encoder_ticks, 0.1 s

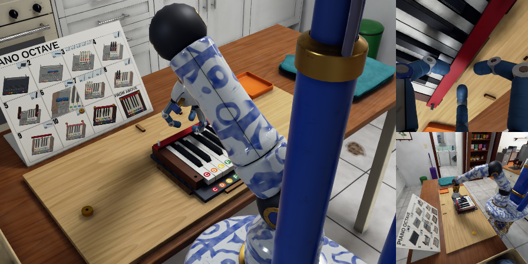R joints -17 41 -50 99 40 56 -49, 524 -148 76, 5 1 -100, 100 1 5, 39, tips 0 -28 133, 24 13 133, -23 14 133. Torso joints 478. Base. Camera -242 447 765, 62 -51 -59, -65 -76 -2
1855,2514,1483,3177,2500,2681,1490,39,0,-28,133,24,13,133,-23,14,133,478,0,0,2048

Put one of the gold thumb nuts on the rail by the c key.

1804,2486,1472,3201,2477,2683,1455,36,0,-25,133,21,12,133,-21,12,133,477,0,0,2048
